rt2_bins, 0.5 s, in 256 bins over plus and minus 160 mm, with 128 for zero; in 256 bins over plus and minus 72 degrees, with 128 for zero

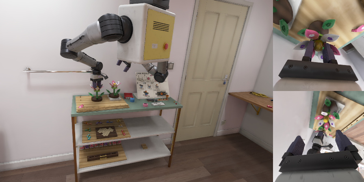R 408 -225 1024, 39 26 -88, -92 7 -38, 94. L 492 -20 866, 0 0 -100, 0 100 0, 30. Base. Camera -567 759 1280, 59 -74 -32, -76 -64 8

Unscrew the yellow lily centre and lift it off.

0 128 128 128 128 128 128 0 127 127 128 128 128 128 254 128 128 128
